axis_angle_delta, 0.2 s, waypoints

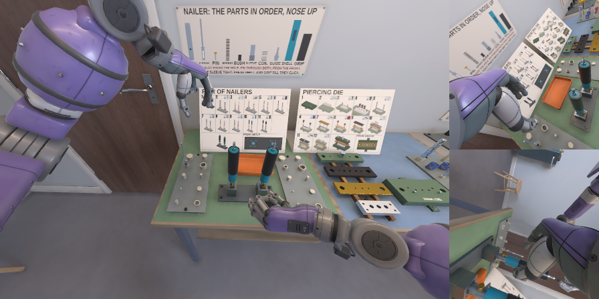R 408 -46 918, 81 47 -35, -51 86 0, 28, tips 15 16 124, 15 75 125, 6 44 74, -10 40 66. L 530 150 1112, 1 -2 -100, -88 47 -2, 51, tips 15 -15 124, 24 -81 125, 6 -82 125, -10 -41 66. Base. Head 10 42. Camera 176 14 1295, 73 13 -67, 17 -99 0

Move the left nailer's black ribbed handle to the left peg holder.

right position: 0.0 1.1 -0.6; rotation: 0.00 0.00 -1.00 2.5; gripper: 0.0; thumb: 0.2 3.2 -0.9; index: 0.4 -3.1 -1.0; middle: 0.0 0.0 -0.2; ring: 0.0 0.0 -0.2
left position: -0.3 -0.8 -0.3; rotation: 0.00 0.00 -1.00 2.5; gripper: 5.6; thumb: 0.0 0.4 0.0; index: 0.0 -0.2 0.0; middle: 0.0 0.0 0.0; ring: 0.0 0.0 0.0
base: 0.0 0.0 0.0
